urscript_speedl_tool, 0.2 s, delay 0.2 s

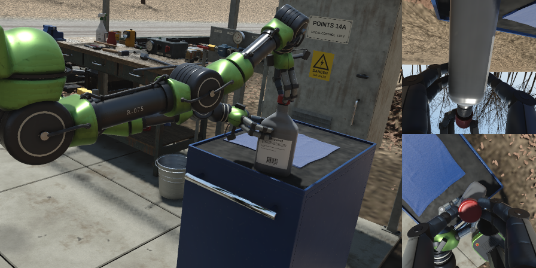R 282 269 1209, 25 97 6, 24 -1 -97, 30, tips 0 -24 144, 12 23 146, -12 25 146. L 258 385 1219, 89 17 -41, 42 0 91, 49, tips 0 32 144, 12 -35 147, -12 -35 147. Camera 1428, 3 32 95, 100 -10 0

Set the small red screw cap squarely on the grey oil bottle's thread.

speedl(in_tool([-0.007, 0.000, 0.020, 0.03, 0.05, 0.01]), a=5) # right
rq_move(224) # right
set_thumb([0.000, 0.000, 0.000]) # right
set_index([0.000, 0.000, 0.000]) # right
set_middle([0.000, 0.000, 0.000]) # right
speedl(in_tool([0.000, 0.000, 0.000, 0.00, 0.00, 0.00]), a=5) # left
rq_move(186) # left
set_thumb([0.000, 0.000, 0.000]) # left
set_index([0.000, 0.000, 0.000]) # left
set_middle([0.000, 0.000, 0.000]) # left
